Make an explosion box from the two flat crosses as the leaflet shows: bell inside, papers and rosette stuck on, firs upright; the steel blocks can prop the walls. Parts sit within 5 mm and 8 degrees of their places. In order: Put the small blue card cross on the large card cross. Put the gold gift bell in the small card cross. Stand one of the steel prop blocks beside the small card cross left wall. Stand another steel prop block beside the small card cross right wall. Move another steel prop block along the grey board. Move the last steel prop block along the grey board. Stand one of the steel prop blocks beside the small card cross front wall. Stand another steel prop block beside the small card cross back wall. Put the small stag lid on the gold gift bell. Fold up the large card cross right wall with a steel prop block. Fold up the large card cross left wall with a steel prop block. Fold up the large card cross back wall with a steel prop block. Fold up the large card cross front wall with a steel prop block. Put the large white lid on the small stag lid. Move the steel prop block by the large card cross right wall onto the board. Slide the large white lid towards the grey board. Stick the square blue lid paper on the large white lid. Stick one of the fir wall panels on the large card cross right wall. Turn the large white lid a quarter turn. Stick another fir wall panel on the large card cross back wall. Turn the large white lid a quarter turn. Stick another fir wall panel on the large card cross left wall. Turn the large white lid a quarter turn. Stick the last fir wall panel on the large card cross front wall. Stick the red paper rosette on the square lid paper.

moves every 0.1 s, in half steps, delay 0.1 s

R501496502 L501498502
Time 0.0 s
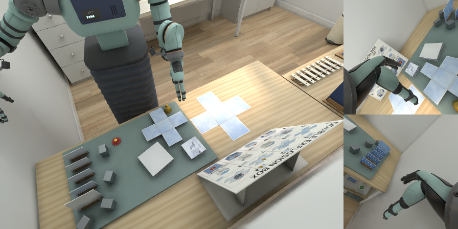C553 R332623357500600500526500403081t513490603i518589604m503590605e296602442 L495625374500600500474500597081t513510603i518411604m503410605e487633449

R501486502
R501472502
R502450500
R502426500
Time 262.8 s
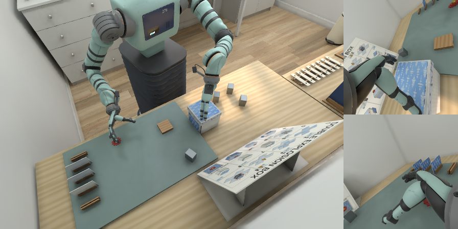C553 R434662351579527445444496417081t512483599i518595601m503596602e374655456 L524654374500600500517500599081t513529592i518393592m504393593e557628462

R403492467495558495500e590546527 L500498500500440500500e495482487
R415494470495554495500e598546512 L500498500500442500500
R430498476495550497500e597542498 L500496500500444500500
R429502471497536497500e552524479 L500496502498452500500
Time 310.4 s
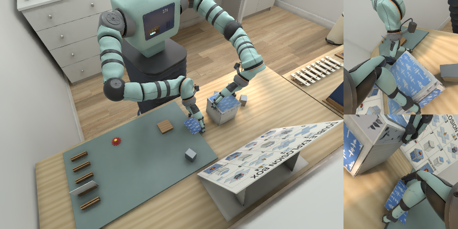C553 R516681370497600494553497415081t513484600i517593603m504596602e436617372 L548661385499600500588500548081t513523596i518399597m504400598e567620466

R500498502505500495500
R500498502503500497500
hold
R498496501
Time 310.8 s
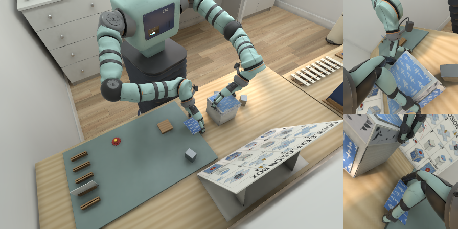C553 R516681370501600499554499416081t513484600i517593603m504596602e433617372 L548661385499600500588500548081t513523596i518399597m504400598e567620466

hold
Rt500506503i500492503m500493503
Rt500511504m500488503
Rt500511504m500488502
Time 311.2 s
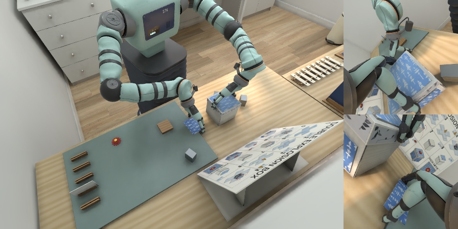C553 R516681370501600499554499416081t513484601i517592603m504595603e433617372 L548661385499600500588500548081t513523596i518399597m504400598e567620466

Rt500504502i500496501m500496501
Rt500498499i500501500
Rt500502500i500499500m500498500
Ri500501500
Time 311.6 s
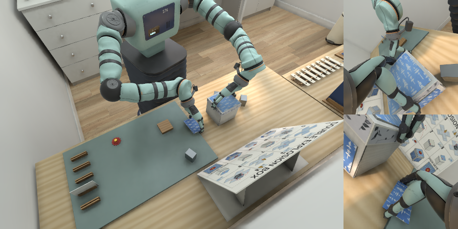C553 R516681370501600499554498416081t513490603i517584606m504587605e433617372 L548661385499600500588500548081t513523596i518399597m504400598e567620466

Rt500505502i500498500m500496500
Ri500498500
hold
hold
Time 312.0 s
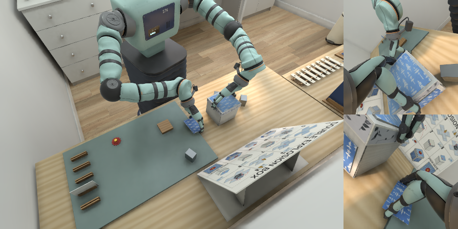C553 R516681370501600499554498416081t513491603i517583606m504585605e433617372 L548661385499600500588500548081t513523596i518399597m504400598e567620466

hold
R500496502t500502501m500498500
R500492502t501500500m500501500
Rt500499500i500502500
R500494502t500498499i500505499m500502500
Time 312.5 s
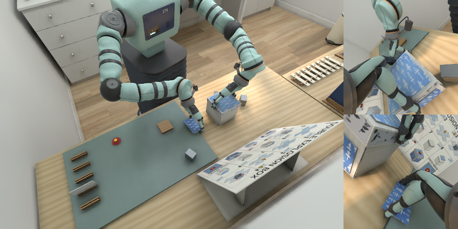C553 R516680370501600499554498416079t513491604i517579607m504585605e433617372 L548661385499600500588500548081t513523596i518399597m504400598e567620466

R500484502t500496499i500508498m500506500
R500474502t500501500i500504499m500497500
R500470498500496500500t500510501i500496499m500490500
R501472494500490500500t500512502i500490500m500488500
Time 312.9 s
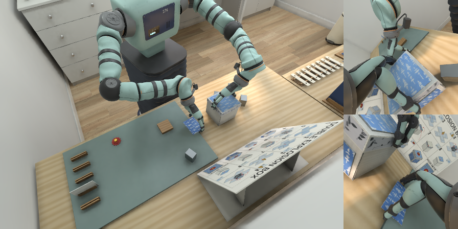C553 R516678370501600499554499416081t513489603i517585606m504589605e433615371 L548661385499600500588500548081t513523596i518399597m504400598e567620466

R502482492501474502500t500512501i500490499m500488500
R502492490503458503500t500513500i501490499m500488500e483478494
R503494486503452503500t500511500i500489500m500488500e483474494
R504494484503452503500t500511500i500494500m500495500
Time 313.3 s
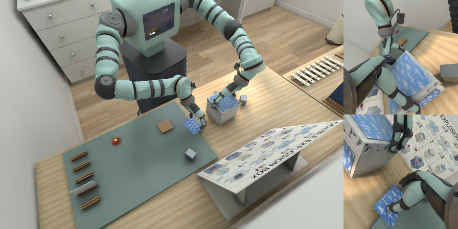C553 R517674368499600500569500427058t513503605i517573605m504573605e430611370 L548661385499600500588500548081t513523596i518399597m504400598e567620466

R504496484503452505500t500504500i500495500m500495500
R504498484501452504500t500504500i500496500
R506496483501452502500t500503500i500497500
R506496485501452502500t500502500m500499500 Lm499501500
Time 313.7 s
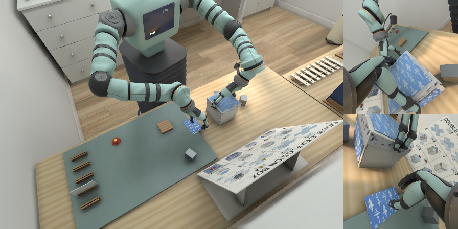C553 R517674365496600501590504457041t513512605i518566605m504565605e427606369 L548661385499600500588500548081t513523596i518399597m504400598e567619466

R504496484501452504500t500504500i500497500m500498500
R504496484499450504500t500501500i500499500m499500500
R506496485499450504500t500505500i500497500m500498500
R506496485499452504500t499500500i500501500m499500500
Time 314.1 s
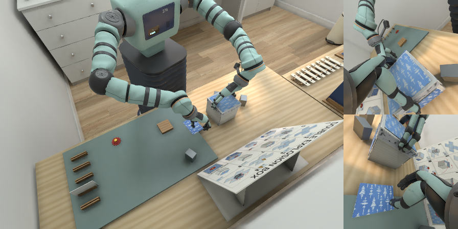C553 R518674361493600500599507493035t513515605i518562605m504563605e430604368 L548661385499600500588500548081t513523596i518399597m503400598e567619466

R505496487499452504500m500501500
R503496488499452504500t500498500m500501500
R502500490500462502500t500499500
R501504494498474501500
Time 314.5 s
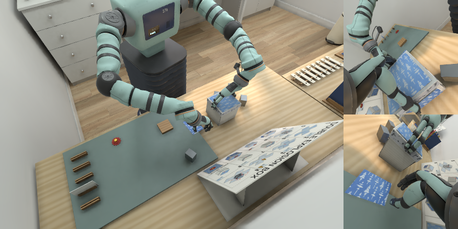C553 R519674357490599496595510529036t512515605i518563605m503564605e435608370 L548661385499600500588500548081t513523596i518399597m503400598e567619466

R500510498498486501500
R500512502
R500508502
R500500502
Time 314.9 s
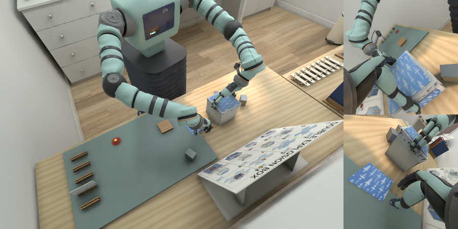C553 R520676355490599495591511540036t513515605i518563605m503564605e438611371 L548661385499600500588500548081t513523596i518399597m503400598e567620466

hold
hold
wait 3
R499504504
R499512506
